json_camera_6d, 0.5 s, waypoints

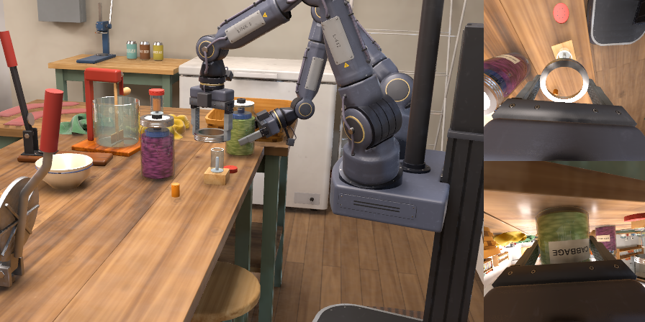R -7 -76 1858, -90 42 -4, 18 29 -94, 93. L -81 -74 1537, -3 96 29, 85 17 -49, 89. Base. Camera 530, 3 -96 -29
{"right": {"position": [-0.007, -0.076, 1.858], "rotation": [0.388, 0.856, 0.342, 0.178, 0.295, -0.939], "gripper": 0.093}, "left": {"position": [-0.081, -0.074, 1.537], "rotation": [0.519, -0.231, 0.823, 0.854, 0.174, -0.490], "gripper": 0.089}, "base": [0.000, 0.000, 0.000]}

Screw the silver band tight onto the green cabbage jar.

{"right": {"position": [-0.006, -0.076, 1.858], "rotation": [0.389, 0.855, 0.342, 0.178, 0.295, -0.939], "gripper": 0.084}, "left": {"position": [-0.024, -0.174, 1.694], "rotation": [0.628, -0.210, 0.749, 0.778, 0.204, -0.595], "gripper": 0.079}, "base": [0.000, 0.000, 0.000]}
